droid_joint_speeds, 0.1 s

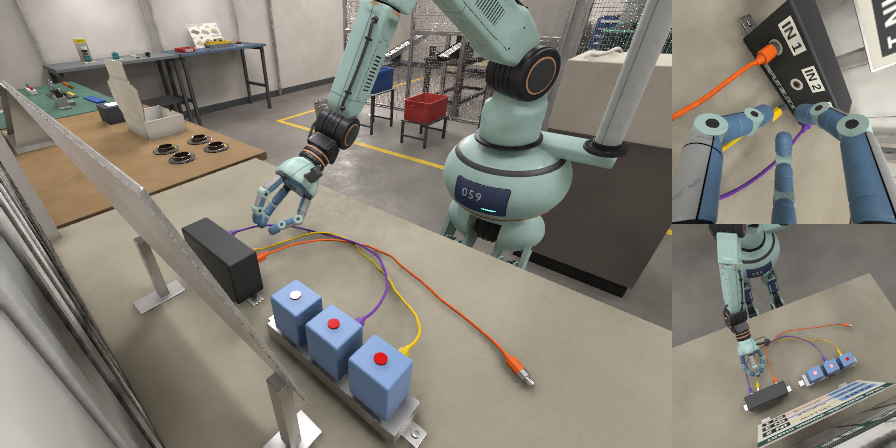R joints 26 40 110 -38 -38 80, 609 -215 70, 83 -2 -55, 25 -87 42, 25, tips 0 -20 146, 18 10 147, -18 10 147. Torso joints 292. Base. Camera 914 287 432, -59 -59 -55, -69 72 -4

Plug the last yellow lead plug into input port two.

[-0.18, 0.06, 0.08, 1.02, 0.03, -0.48, 0.82, 0.000, 0.000, 0.000, 0.000, 0.000, 0.000, 0.000, 0.000, 0.000, 0.000, 0.000, 0.000, 0.00]
